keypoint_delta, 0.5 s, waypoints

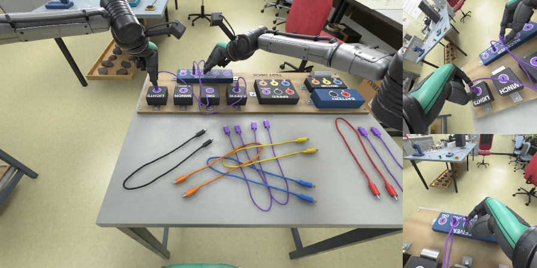R 18 344 593, -58 81 9, 12 -2 99, 1, tips 14 36 124, 16 59 126, 7 45 63, -10 43 56, -22 42 51. L -141 314 480, -2 100 0, 6 0 -100, 5, tips 15 -32 125, 16 -61 126, 6 -43 74, -10 -40 66, -21 -39 60. Base. Head 0 40. Camera 401, 0 77 64, 100 0 0

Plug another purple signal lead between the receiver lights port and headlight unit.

R499504501501499503500500494t501517494i503483493m500500500r500500500l501499500 L499506502500500505501500495t500494499i501506498m499500500l500501500 B500500500 E501500
